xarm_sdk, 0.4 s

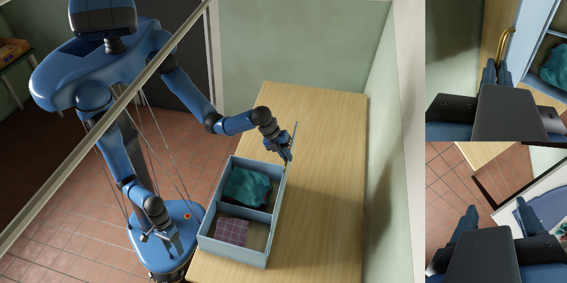R 442 -378 234, 35 -17 -92, 92 -11 38, 66. L 741 64 482, 50 8 -86, -85 -13 -51, 8. Base. Camera 956 -832 1469, -38 61 -70, 88 47 -7
right.set_servo_cartesian([442.3, -378.4, 234.1, 157.8, 6.8, 80.3])
right.set_gripper_position(597)
left.set_servo_cartesian([741.4, 63.6, 481.7, -149.3, -0.1, -81.2])
left.set_gripper_position(72)
base.move(0.0, 0.0, 0.0)

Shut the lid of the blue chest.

right.set_servo_cartesian([441.3, -377.8, 234.9, 157.7, 6.8, 80.3])
left.set_servo_cartesian([690.5, 56.8, 480.0, -144.8, -0.4, -80.8])
left.set_gripper_position(63)
base.move(-0.1, 0.1, 0.0)
